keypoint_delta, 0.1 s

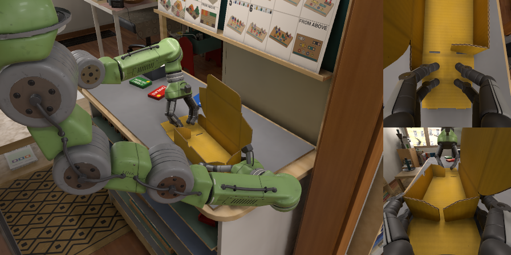R 86 675 808, -49 27 83, 86 0 51, 126, tips 18 -81 140, 18 64 147, -18 61 148, -18 -80 141. L -41 675 1026, 17 91 -37, -87 -3 -48, 30, tips 19 23 147, 18 -23 147, -18 -23 147, -18 23 147. Base. Camera 718, -1 56 83, 100 2 0

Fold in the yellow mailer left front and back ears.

R499503500504500502496499499t500501500i500500500m500478502r500518506 L494509547521488483514486478t500500500i500500500m500499500r500501500 B500500500
